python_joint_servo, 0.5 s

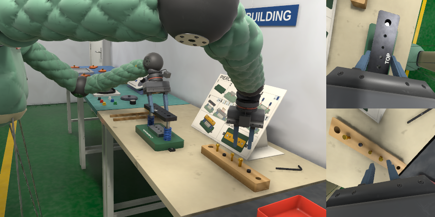R joints 99 59 -118 99 -88 64 -3, 788 -417 971, 6 6 -100, 67 -74 0, 34. L joints 48 29 -54 112 -111 92 -27, 684 -18 993, -3 -39 -92, -100 6 0, 56. Torso joints 780. Base. Camera 141 -1060 1315, 46 85 -26, 88 -46 4
right.servo_j([1.734, 1.033, -2.060, 1.735, -1.544, 1.119, -0.060])
right.gripper.move(0.034)
left.servo_j([0.835, 0.502, -0.936, 1.950, -1.932, 1.599, -0.466])
left.gripper.move(0.056)
torso.move(0.780)
base.move(0.000, 0.000, 0.000)

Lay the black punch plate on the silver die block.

left.servo_j([0.824, 0.505, -0.940, 1.946, -1.939, 1.585, -0.476])
left.gripper.move(0.046)
